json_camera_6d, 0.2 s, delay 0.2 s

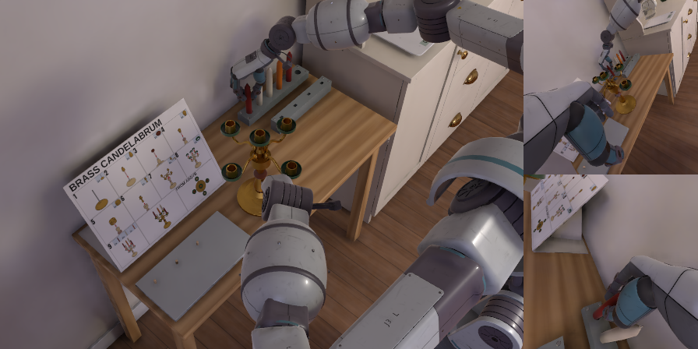R -43 -257 1942, 1 61 79, -100 5 -2, 8, tips 22 42 153, 30 74 154, 6 68 155. L 43 98 1392, 1 61 79, 23 77 -59, 65, tips 22 -15 153, 30 -100 155, 5 -100 155. Base. Camera 1485, -1 -61 -79
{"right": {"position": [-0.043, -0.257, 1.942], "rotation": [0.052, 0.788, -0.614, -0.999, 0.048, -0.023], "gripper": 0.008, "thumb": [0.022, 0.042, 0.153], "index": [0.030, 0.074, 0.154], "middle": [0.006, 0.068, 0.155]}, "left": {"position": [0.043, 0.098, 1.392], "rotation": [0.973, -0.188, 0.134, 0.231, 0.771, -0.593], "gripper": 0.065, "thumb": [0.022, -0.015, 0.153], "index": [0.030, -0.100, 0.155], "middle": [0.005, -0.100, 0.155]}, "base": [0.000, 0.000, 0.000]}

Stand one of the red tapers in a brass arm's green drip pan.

{"right": {"position": [-0.043, -0.278, 1.915], "rotation": [0.052, 0.788, -0.613, -0.999, 0.048, -0.023], "gripper": 0.000, "thumb": [0.022, 0.052, 0.150], "index": [0.030, 0.068, 0.152], "middle": [0.006, 0.064, 0.153]}, "left": {"position": [0.044, 0.098, 1.392], "rotation": [0.973, -0.188, 0.134, 0.231, 0.771, -0.593], "gripper": 0.064, "thumb": [0.021, -0.015, 0.153], "index": [0.030, -0.100, 0.155], "middle": [0.005, -0.100, 0.155]}, "base": [0.000, 0.000, 0.000]}
